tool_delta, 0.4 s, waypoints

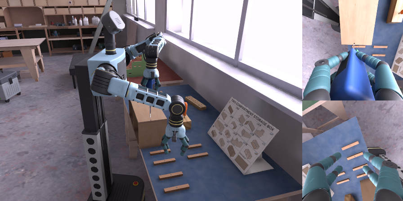R 101 620 791, 0 100 0, -99 0 15, 50, tips 19 -34 131, 19 33 131, -19 33 131, -19 -33 131. L -7 489 1158, -4 100 -3, 97 5 23, 15, tips 21 14 128, 19 -17 130, -19 -16 130, -19 16 129. Base. Camera 1735, 0 43 90, 100 1 0

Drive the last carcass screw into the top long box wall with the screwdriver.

R500500500500500500501t500500500i500500500m500500500r500499500 L500503509500500500485t497463472i501552446m501551446r501449447 B500500500
